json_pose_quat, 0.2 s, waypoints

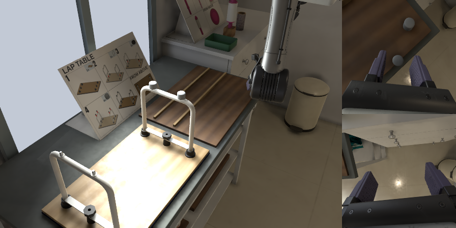R 201 -378 216, 42 6 -91, 14 -99 0, 94. L 133 35 69, 44 -47 -77, -73 -68 0, 48. Base. Camera -226 1188 760, 46 -65 -60, -81 -58 1
{"right": {"position": [0.201, -0.378, 0.216], "rotation": [0.016, -0.974, -0.070, -0.217], "gripper": 0.094}, "left": {"position": [0.133, 0.035, 0.069], "rotation": [0.138, 0.861, -0.377, 0.313], "gripper": 0.048}, "base": [0.000, 0.000, 0.000]}

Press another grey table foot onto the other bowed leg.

{"left": {"position": [0.141, 0.023, 0.035], "rotation": [0.134, 0.862, -0.378, 0.311]}}
